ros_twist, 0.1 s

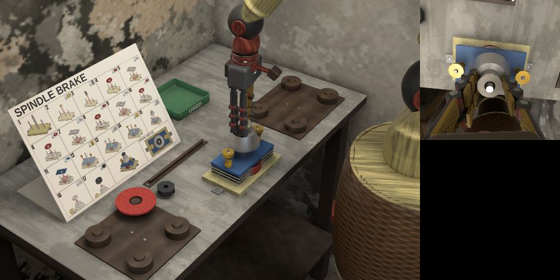R 450 -113 152, -1 0 -100, -27 -96 0, 38. Base. Camera 223 1225 1072, 19 -79 -58, -97 -22 -1

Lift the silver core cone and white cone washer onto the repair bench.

twist: {linear: {x: -0.002, y: 0.008, z: 0.143}, angular: {x: 0.00, y: 0.00, z: 0.00}}
gripper: {position: 0.029}
cmd_vel: {linear: {x: 0.000, y: 0.000}, angular: {z: 0.00}}
